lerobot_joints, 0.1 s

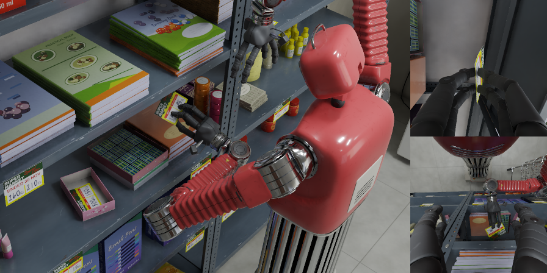R joints 162 13 -114 101 -23 84 157, 290 0 1357, 0 0 -100, 0 100 0, 126, tips 18 -74 147, 18 74 147, -18 74 147, -18 -74 147. L joints 46 30 -86 127 -58 -98 -90, 488 95 1130, 96 13 25, -27 15 95, 0, tips 18 3 145, 18 -6 146, -18 -7 146, -18 3 145. Torso joints 506. Camera -472 1240 2294, 45 -62 -64, -76 -64 8
{"right_j1.pos": 162.5, "right_j2.pos": 13.5, "right_j3.pos": -114.0, "right_j4.pos": 101.2, "right_j5.pos": -22.9, "right_j6.pos": 83.5, "right_j7.pos": 157.4, "right_grip.pos": 100, "right_thumb_x.pos": 18.4, "right_thumb_y.pos": -73.9, "right_thumb_z.pos": 146.7, "right_index_x.pos": 18.4, "right_index_y.pos": 73.7, "right_index_z.pos": 146.7, "right_middle_x.pos": -18.4, "right_middle_y.pos": 73.7, "right_middle_z.pos": 146.7, "right_ring_x.pos": -18.4, "right_ring_y.pos": -73.7, "right_ring_z.pos": 146.7, "left_j1.pos": 46.4, "left_j2.pos": 29.9, "left_j3.pos": -85.6, "left_j4.pos": 127.5, "left_j5.pos": -58.4, "left_j6.pos": -98.0, "left_j7.pos": -89.9, "left_grip.pos": 0, "left_thumb_x.pos": 18.4, "left_thumb_y.pos": 3.2, "left_thumb_z.pos": 144.8, "left_index_x.pos": 18.4, "left_index_y.pos": -6.1, "left_index_z.pos": 146.2, "left_middle_x.pos": -18.4, "left_middle_y.pos": -6.7, "left_middle_z.pos": 146.1, "left_ring_x.pos": -18.4, "left_ring_y.pos": 2.8, "left_ring_z.pos": 144.7, "t1.pos": 506.4}

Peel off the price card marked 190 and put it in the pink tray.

{"right_j1.pos": 162.5, "right_j2.pos": 13.5, "right_j3.pos": -113.9, "right_j4.pos": 101.2, "right_j5.pos": -22.9, "right_j6.pos": 83.6, "right_j7.pos": 157.5, "right_grip.pos": 100, "right_thumb_x.pos": 18.4, "right_thumb_y.pos": -73.8, "right_thumb_z.pos": 146.7, "right_index_x.pos": 18.4, "right_index_y.pos": 73.6, "right_index_z.pos": 146.7, "right_middle_x.pos": -18.4, "right_middle_y.pos": 73.6, "right_middle_z.pos": 146.7, "right_ring_x.pos": -18.4, "right_ring_y.pos": -73.6, "right_ring_z.pos": 146.7, "left_j1.pos": 43.3, "left_j2.pos": 33.6, "left_j3.pos": -76.7, "left_j4.pos": 129.3, "left_j5.pos": -44.5, "left_j6.pos": -99.8, "left_j7.pos": -86.4, "left_grip.pos": 0, "left_thumb_x.pos": 18.4, "left_thumb_y.pos": -26.2, "left_thumb_z.pos": 124.0, "left_index_x.pos": 18.4, "left_index_y.pos": 39.4, "left_index_z.pos": 105.3, "left_middle_x.pos": -18.4, "left_middle_y.pos": 37.2, "left_middle_z.pos": 108.3, "left_ring_x.pos": -18.4, "left_ring_y.pos": -38.5, "left_ring_z.pos": 110.0, "t1.pos": 506.4}
